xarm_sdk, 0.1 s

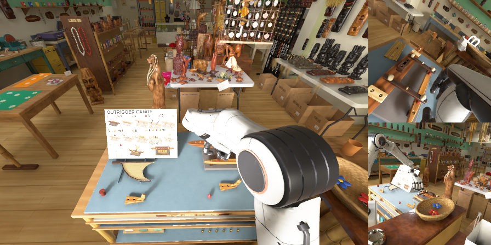R 564 225 127, 2 1 -100, 37 -93 0, 24, tips 24 35 154, 24 98 157, 9 62 106, -14 57 94, -30 55 85. Base. Camera 21 191 758, 72 30 -62, 38 -92 0
arm.set_servo_cartesian([563.9, 224.8, 127.3, 179.8, -1.4, 21.9])
arm.set_gripper_position(149)
arm.move_thumb(23.8, 34.8, 154.4)
arm.move_index(23.7, 98.4, 156.5)
arm.move_middle(8.8, 61.6, 105.9)
arm.move_ring(-14.0, 57.3, 93.8)
arm.move_little(-30.4, 55.5, 84.9)
base.move(0.0, 0.0, 0.0)

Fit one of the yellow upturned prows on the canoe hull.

arm.set_servo_cartesian([552.5, 214.9, 125.3, 179.7, -0.5, 12.4])
arm.set_gripper_position(150)
arm.move_thumb(24.0, 34.9, 154.3)
arm.move_index(23.5, 98.0, 156.3)
arm.move_middle(8.8, 61.6, 106.1)
arm.move_ring(-14.0, 57.4, 94.3)
arm.move_little(-30.1, 55.5, 85.0)
base.move(0.0, -0.1, 0.0)
